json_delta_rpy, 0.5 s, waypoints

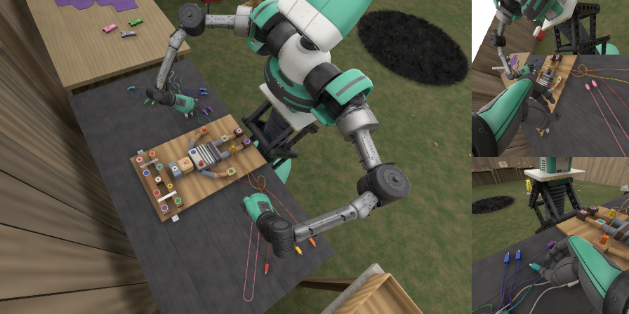R 343 -291 28, -48 -38 -79, -62 78 0, 9, tips 21 30 125, 21 64 125, 5 44 116, -9 32 67, -20 35 61. L 461 336 222, 17 -11 -98, 52 86 0, 9, tips 21 -30 124, 21 -63 125, 5 -44 116, -9 -33 67, -20 -34 60. Base. Camera 671 409 928, -34 -33 -88, -83 55 12

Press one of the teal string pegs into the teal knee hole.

{"right": {"position": {"x": -4.2, "y": -10.1, "z": -10.1}, "rotation": {"roll": 0.0, "pitch": -0.1, "yaw": -6.0}, "thumb": {"thumb_x": 0.4, "thumb_y": 0.3, "thumb_z": 0.0}, "index": {"index_x": 0.0, "index_y": -0.1, "index_z": 0.0}, "middle": {"middle_x": 0.0, "middle_y": 0.1, "middle_z": 0.0}, "ring": {"ring_x": -0.3, "ring_y": 0.0, "ring_z": 0.0}, "little": {"little_x": 0.5, "little_y": -0.3, "little_z": 0.8}}, "left": {"position": {"x": -0.1, "y": -0.6, "z": 0.5}, "grip": 0.10, "thumb": {"thumb_x": 0.3, "thumb_y": 0.4, "thumb_z": 0.0}, "index": {"index_x": 0.0, "index_y": -0.1, "index_z": 0.0}, "middle": {"middle_x": 0.0, "middle_y": -0.1, "middle_z": 0.0}, "ring": {"ring_x": 0.0, "ring_y": 0.0, "ring_z": 0.7}, "little": {"little_x": 0.6, "little_y": -0.1, "little_z": -0.1}}, "base": {"forward": 0.4, "left": 0.1, "turn_left": 0.0}}
